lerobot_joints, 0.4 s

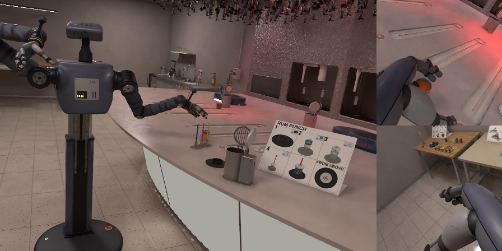R joints 2 124 40 138 -98 72 -27, 447 -236 487, 71 43 -56, 48 -87 -7, 96, tips 15 -12 123, 21 106 124, 4 106 125, -13 107 122, -28 104 102. L joints -42 25 73 120 0 -82 125, 93 761 193, 42 71 -57, 87 -50 2, 73, tips 15 -2 124, 23 -91 125, 6 -91 125, -10 -40 66, -21 -39 60. Torso joints 792. Base. Camera 1778 -263 584, -86 46 -23, 45 89 10
{"right_j1.pos": 1.7, "right_j2.pos": 124.2, "right_j3.pos": 39.6, "right_j4.pos": 137.5, "right_j5.pos": -98.2, "right_j6.pos": 71.8, "right_j7.pos": -26.7, "right_grip.pos": 100, "right_thumb_x.pos": 14.9, "right_thumb_y.pos": -12.0, "right_thumb_z.pos": 123.1, "right_index_x.pos": 21.1, "right_index_y.pos": 105.6, "right_index_z.pos": 124.2, "right_middle_x.pos": 3.9, "right_middle_y.pos": 106.3, "right_middle_z.pos": 125.3, "right_ring_x.pos": -12.5, "right_ring_y.pos": 106.7, "right_ring_z.pos": 121.6, "right_little_x.pos": -28.1, "right_little_y.pos": 104.4, "right_little_z.pos": 102.2, "left_j1.pos": -42.3, "left_j2.pos": 24.8, "left_j3.pos": 72.9, "left_j4.pos": 120.2, "left_j5.pos": -0.4, "left_j6.pos": -82.4, "left_j7.pos": 125.0, "left_grip.pos": 76, "left_thumb_x.pos": 15.2, "left_thumb_y.pos": -2.4, "left_thumb_z.pos": 124.2, "left_index_x.pos": 23.5, "left_index_y.pos": -91.0, "left_index_z.pos": 125.3, "left_middle_x.pos": 6.5, "left_middle_y.pos": -90.5, "left_middle_z.pos": 125.0, "left_ring_x.pos": -9.9, "left_ring_y.pos": -40.1, "left_ring_z.pos": 65.8, "left_little_x.pos": -21.4, "left_little_y.pos": -38.9, "left_little_z.pos": 59.7, "t1.pos": 792.0, "forward.pos": 0.0, "left.pos": 0.0, "turn_left.pos": 0.0}

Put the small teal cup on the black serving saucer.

{"right_j1.pos": 1.6, "right_j2.pos": 124.2, "right_j3.pos": 39.6, "right_j4.pos": 137.6, "right_j5.pos": -98.3, "right_j6.pos": 71.7, "right_j7.pos": -26.6, "right_grip.pos": 100, "right_thumb_x.pos": 14.9, "right_thumb_y.pos": -12.0, "right_thumb_z.pos": 123.1, "right_index_x.pos": 21.1, "right_index_y.pos": 105.6, "right_index_z.pos": 124.3, "right_middle_x.pos": 3.9, "right_middle_y.pos": 106.3, "right_middle_z.pos": 125.3, "right_ring_x.pos": -12.6, "right_ring_y.pos": 106.7, "right_ring_z.pos": 121.6, "right_little_x.pos": -28.2, "right_little_y.pos": 104.3, "right_little_z.pos": 102.2, "left_j1.pos": -43.4, "left_j2.pos": 19.8, "left_j3.pos": 73.7, "left_j4.pos": 113.0, "left_j5.pos": -3.4, "left_j6.pos": -80.4, "left_j7.pos": 126.7, "left_grip.pos": 76, "left_thumb_x.pos": 15.5, "left_thumb_y.pos": -3.2, "left_thumb_z.pos": 124.2, "left_index_x.pos": 23.7, "left_index_y.pos": -90.2, "left_index_z.pos": 125.0, "left_middle_x.pos": 6.4, "left_middle_y.pos": -90.8, "left_middle_z.pos": 124.8, "left_ring_x.pos": -9.7, "left_ring_y.pos": -40.8, "left_ring_z.pos": 65.6, "left_little_x.pos": -21.5, "left_little_y.pos": -39.2, "left_little_z.pos": 59.4, "t1.pos": 792.5, "forward.pos": 0.0, "left.pos": 0.0, "turn_left.pos": 0.0}
